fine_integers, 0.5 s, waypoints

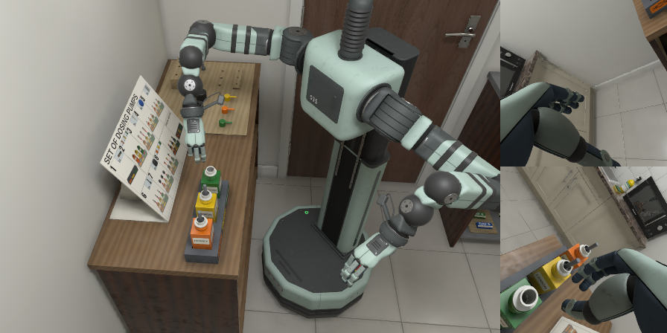R 496 -92 229, 1 -1 -100, 46 89 -1, 22, tips 13 22 105, 20 56 106, 5 56 105, -8 34 55. L 341 418 193, 1 0 -100, -100 6 -1, 81, tips 13 10 103, 18 -89 104, 3 -89 105, -11 -90 102. Base. Camera 831 685 1067, -38 -57 -73, -84 55 0
49572,-9212,22900,7342,30447,-124,2208,1270,2160,10486,2043,5622,10572,489,5633,10511,-827,3411,5511,34059,41803,19270,-21499,22811,-85,8060,1262,1029,10332,1775,-8900,10427,334,-8949,10526,-1055,-9013,10209,0,0,0

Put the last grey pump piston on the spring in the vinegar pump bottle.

41772,-26916,22129,13756,28174,-42,2320,1278,2138,10489,1943,5722,10572,489,5733,10512,-825,3410,5520,34060,41811,19271,-21496,22801,-74,8060,1259,1027,10332,1776,-8898,10428,334,-8947,10526,-1057,-9014,10208,7,2,3
